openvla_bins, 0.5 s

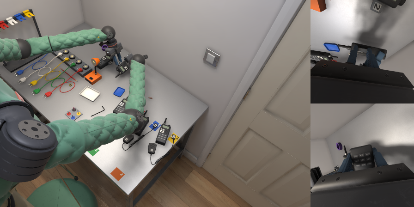R -182 -278 1677, -37 -10 92, 56 77 31, 58. L -245 -278 1630, 21 74 64, 57 -62 53, 27. Base. Camera 1256, 9 -59 -80

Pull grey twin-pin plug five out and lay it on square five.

128 128 128 128 128 128 109 120 118 124 128 127 131 36 128 128 128
